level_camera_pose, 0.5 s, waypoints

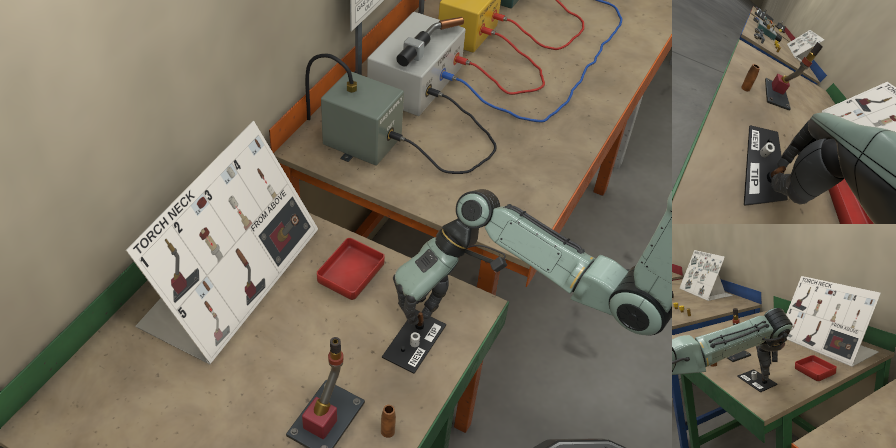R 145 1391 1050, -2 100 -2, -88 -2 -47, 1, tips 20 41 148, 21 70 150, 8 54 76, -13 52 67. Camera 1434, -1 73 68, 100 2 0
R536848512498600498412498453001t500500500i500500500m500500500r500500500

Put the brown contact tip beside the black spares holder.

R536848512497600498412497453013t500492500i499508499m500500505r500497507
